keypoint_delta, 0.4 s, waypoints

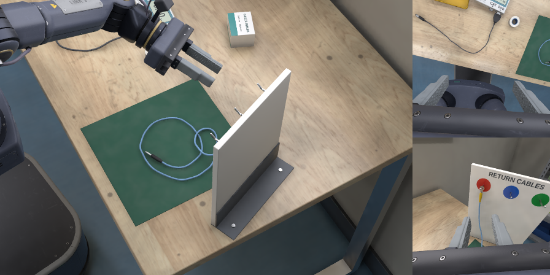R 18 1020 818, 84 36 -41, -34 -22 -91, 35. L -315 918 1081, 0 100 0, 63 0 -78, 110. Camera 1271, 1 84 55, 100 -1 0

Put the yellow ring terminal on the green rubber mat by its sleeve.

R573565504500411442478432462 L500500500
